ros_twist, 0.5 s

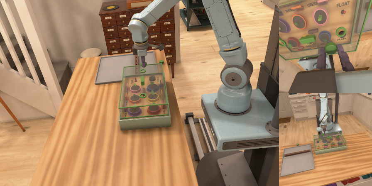R 458 -142 195, 0 -1 -100, 0 -100 1, 28. Base. Camera 436 912 760, 5 -82 -57, -99 2 -11

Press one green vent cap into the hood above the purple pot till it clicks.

twist: {linear: {x: 0.020, y: 0.226, z: 0.052}, angular: {x: 0.00, y: 0.00, z: 0.00}}
gripper: {position: 0.018}
cmd_vel: {linear: {x: 0.000, y: 0.000}, angular: {z: 0.000}}
